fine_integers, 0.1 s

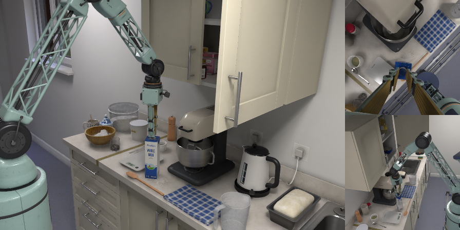R 703 -61 259, 0 0 -100, -82 -57 0, 26. Base. Camera -318 -1223 873, 67 67 -32, 71 -70 3
70299,-6066,25922,-27826,14524,13,2554,0,0,0

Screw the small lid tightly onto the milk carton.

70299,-6066,26822,-27824,14524,11,1461,1,-1,1
